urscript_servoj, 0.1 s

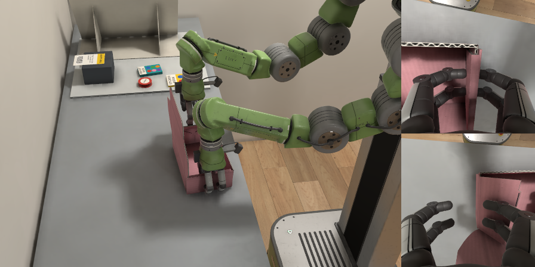R joints -13 11 43 62 108 159 26, 552 -101 95, 1 -4 -100, -11 99 -4, 50, tips 19 -33 133, 18 33 133, -18 34 133, -18 -34 133. L joints -11 -3 53 53 127 132 58, 521 132 11, -1 8 -100, -12 99 9, 5, tips 18 12 127, 18 -10 125, -18 -10 125, -18 12 127. Torso joints 706. Base. Camera 668 1069 987, -9 -77 -63, -99 12 0
servoj([-0.2250, 0.1984, 0.7556, 1.0896, 1.8769, 2.7783, 0.4488]) # right
rq_move(153) # right
set_thumb([0.019, -0.033, 0.133]) # right
set_index([0.018, 0.033, 0.133]) # right
set_middle([-0.018, 0.034, 0.133]) # right
set_ring([-0.018, -0.034, 0.133]) # right
servoj([-0.1937, -0.0440, 0.9308, 0.9178, 2.2088, 2.3122, 1.0156]) # left
rq_move(244) # left
set_thumb([0.018, 0.012, 0.127]) # left
set_index([0.018, -0.010, 0.125]) # left
set_middle([-0.018, -0.010, 0.125]) # left
set_ring([-0.018, 0.012, 0.127]) # left
set_torso([0.706])
set_base([0.000, 0.000, 0.0000])

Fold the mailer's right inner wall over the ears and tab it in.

servoj([-0.2804, 0.2392, 0.6556, 1.1281, 1.9108, 2.7314, 0.5433]) # right
rq_move(142) # right
set_thumb([0.019, -0.035, 0.134]) # right
set_index([0.018, 0.037, 0.136]) # right
set_middle([-0.018, 0.036, 0.135]) # right
set_ring([-0.018, -0.035, 0.134]) # right
servoj([-0.1954, -0.0398, 0.9239, 0.9131, 2.2113, 2.3091, 1.0184]) # left
rq_move(254) # left
set_thumb([0.019, 0.002, 0.121]) # left
set_index([0.019, 0.004, 0.116]) # left
set_middle([-0.017, 0.004, 0.117]) # left
set_ring([-0.017, -0.006, 0.116]) # left
set_base([0.000, 0.000, 0.0002])
